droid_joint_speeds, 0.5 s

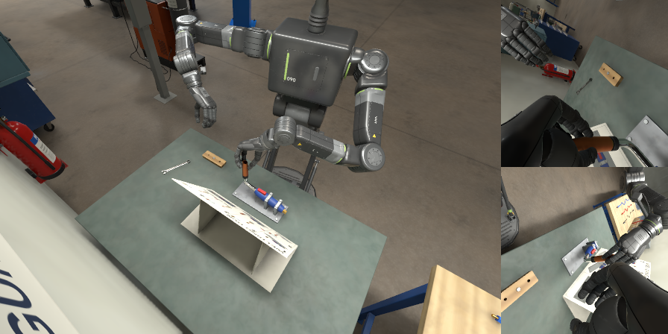R joints 111 95 -111 130 104 -56 -67, 331 -309 242, 42 -11 -90, 1 99 -12, 29, tips 15 25 124, 21 69 125, 3 68 125, -13 68 121, -27 71 110. L joints 56 17 -62 105 62 -69 -40, 414 -80 185, 40 -9 -91, 26 97 2, 14, tips 15 -31 124, 20 -58 126, 3 -61 126, -12 -53 122, -27 -55 109. Torso joints 378. Base. Camera 916 159 878, -57 -25 -79, -42 91 1

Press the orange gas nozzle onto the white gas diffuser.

[0.00, 0.00, 0.00, 0.00, 0.00, 0.00, 0.00, 0.70, 0.000, 0.000, 0.000, 0.000, 0.000, 0.000, 0.000, 0.000, 0.000, 0.000, 0.000, 0.000, 0.000, 0.000, 0.000, -0.02, 0.00, -0.01, -0.01, -0.01, 0.02, -0.01, 1.00, 0.000, 0.000, 0.000, 0.001, -0.002, 0.000, 0.001, 0.002, -0.001, 0.000, 0.000, 0.000, 0.000, 0.000, 0.000, 0.000, 0.000, 0.000, 0.000]
